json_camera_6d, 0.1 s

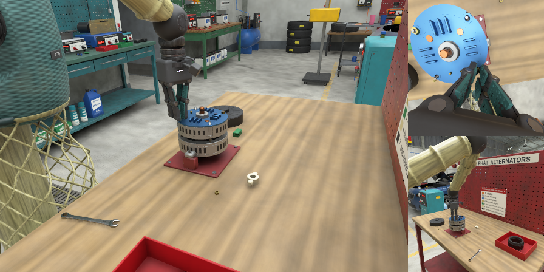R -73 -67 790, 4 91 42, -81 27 -52, 9. Camera 424, -4 -90 -42
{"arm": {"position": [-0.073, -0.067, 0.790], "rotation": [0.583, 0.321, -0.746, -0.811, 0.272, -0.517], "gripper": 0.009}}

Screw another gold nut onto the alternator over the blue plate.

{"arm": {"position": [-0.073, -0.065, 0.788], "rotation": [0.721, 0.266, -0.640, -0.692, 0.326, -0.644], "gripper": 0.024}}
